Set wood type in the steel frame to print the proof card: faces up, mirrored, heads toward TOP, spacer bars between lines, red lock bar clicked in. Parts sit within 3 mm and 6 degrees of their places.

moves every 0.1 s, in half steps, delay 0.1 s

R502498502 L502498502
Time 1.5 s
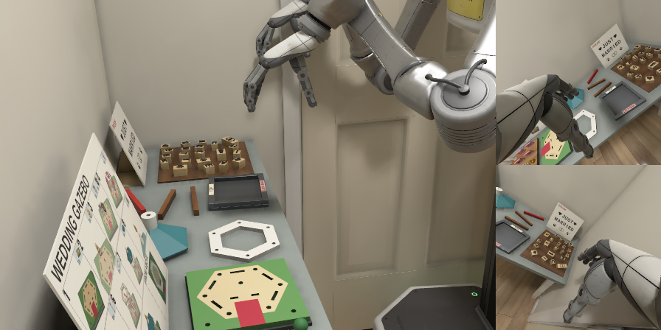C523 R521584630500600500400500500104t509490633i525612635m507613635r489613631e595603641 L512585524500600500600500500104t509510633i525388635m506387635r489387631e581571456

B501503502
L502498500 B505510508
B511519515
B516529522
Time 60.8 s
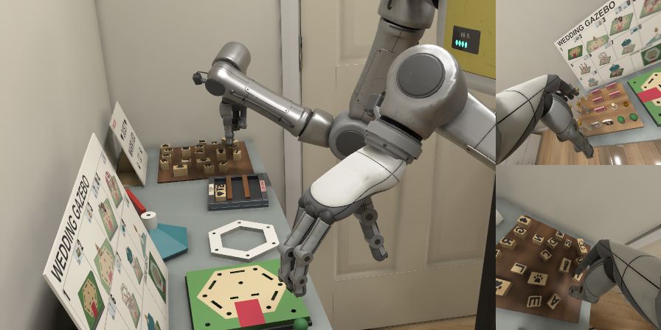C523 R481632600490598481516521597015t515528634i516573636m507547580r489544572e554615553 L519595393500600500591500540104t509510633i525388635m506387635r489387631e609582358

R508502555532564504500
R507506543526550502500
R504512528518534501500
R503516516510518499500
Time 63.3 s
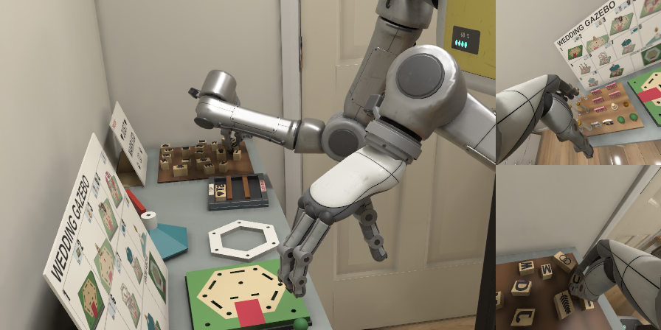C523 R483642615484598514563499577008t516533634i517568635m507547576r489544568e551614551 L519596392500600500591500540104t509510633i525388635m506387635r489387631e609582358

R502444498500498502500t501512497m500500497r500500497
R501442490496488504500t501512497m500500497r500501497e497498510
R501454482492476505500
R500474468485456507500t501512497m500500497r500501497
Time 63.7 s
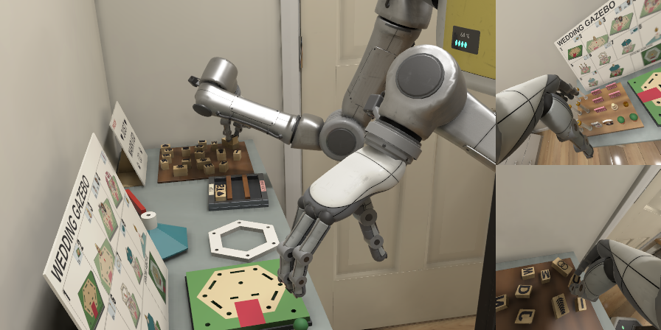C523 R483633614482598512560501580008t516533634i517568636m507547573r489544564e550614552 L519596392500600500591500540104t509510633i525388635m506387635r489387631e609582358

R497490454477438508500
R496498446475428508500t501512497m500501497r500501498
R494498441475424506500e545510511
R492500441478424502500e537506521
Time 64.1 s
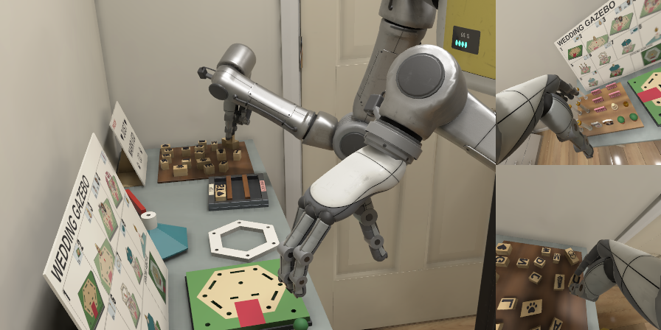C523 R482630604477597489523516596009t516533634i517568636m507548569r489545561e558617551 L519596392500600500591500540104t509510633i525388635m506387635r489387631e609582358

R491500439480424500500e524502524
R489500437486424499500e520500530
R489498437492426499500e526496554
R491498435496428500500e526494556
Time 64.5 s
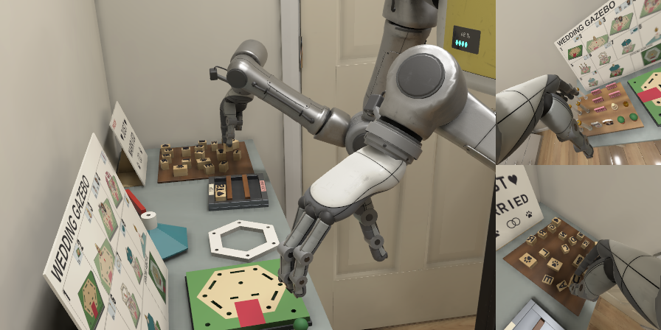C523 R480630590490594467468529590009t516533634i517568636m507548568r489546560e565618556 L519596392500600500591500540104t509510633i525388635m506387635r489387631e609582358

R493498435500428502500e519494542
R491498433504430506500
R491498431507432511500
R493498431509432517500
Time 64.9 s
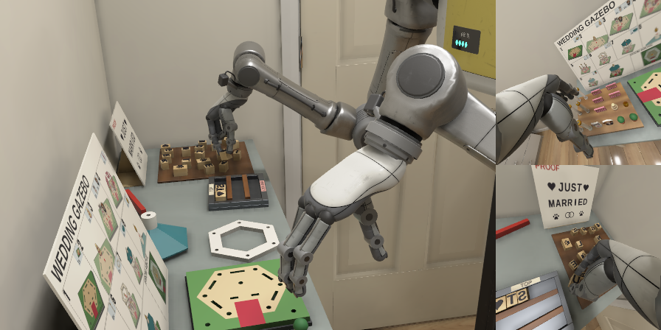C523 R478630576508594468426527562009t516533634i517568636m507548568r489546560e570617566 L519596393500600500591500540104t509510633i525388635m506387635r489387631e609582358

R495498433508432523500
R497498438506438525500
R498500444502444524500
R497506456500458520500
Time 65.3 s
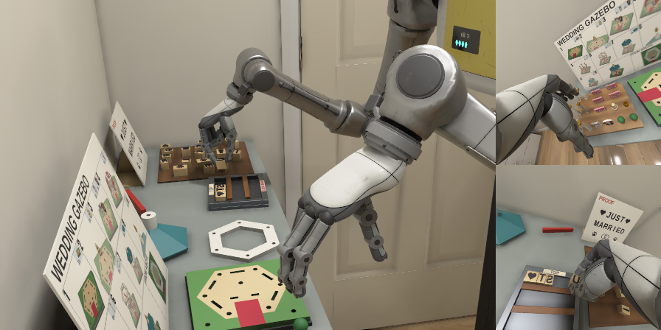C523 R476630562508598480403512520009t516533634i517568636m507548568r489546560e576616571 L519596392500600500591500540104t509510633i525388635m506387635r489387631e609582358

R498512472499472514500
R499514486497484508500
R502512496
R502510500
